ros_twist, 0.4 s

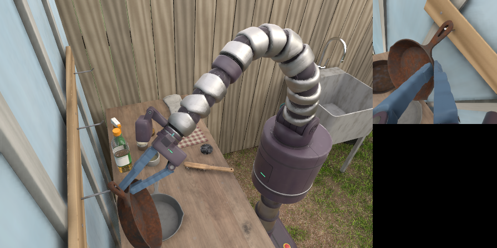R 756 188 1375, 80 36 -48, 60 -48 63, 5. Camera 718 632 1967, -23 -72 -65, -95 30 0

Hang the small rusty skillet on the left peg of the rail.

twist: {linear: {x: 0.025, y: 0.002, z: -0.016}, angular: {x: 0.02, y: -0.01, z: 0.03}}
gripper: {position: 0.000}
